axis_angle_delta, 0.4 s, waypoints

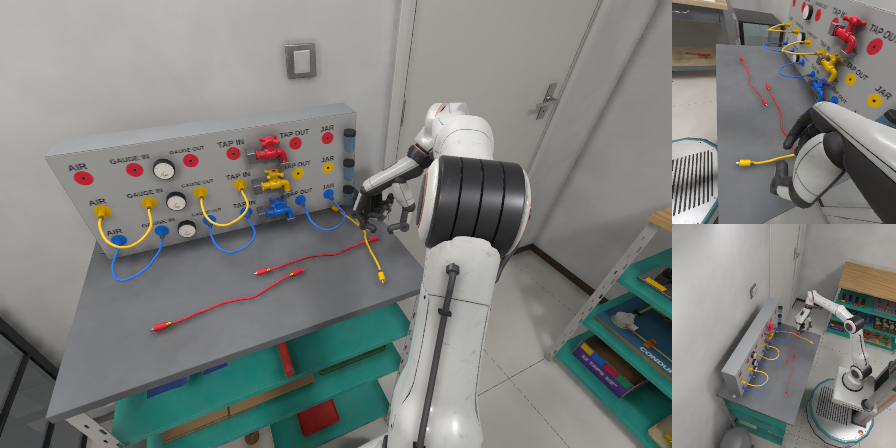R 522 -222 79, -35 13 -93, 64 76 -14, 11, tips 24 43 154, 25 90 157, 9 62 105, -14 57 93, -30 56 84. Base. Head -23 38. Camera 20 121 586, 72 -31 -62, -40 -92 0

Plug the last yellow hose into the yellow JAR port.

position: -5.2 2.4 -5.2; rotation: 0.46 0.15 0.87 24.1; gripper: 1.1; thumb: 0.0 0.0 0.0; index: 0.0 0.0 0.0; middle: -0.1 0.1 0.0; ring: 0.0 0.1 0.0; little: 0.1 0.0 0.0
base: 0.0 0.0 0.0
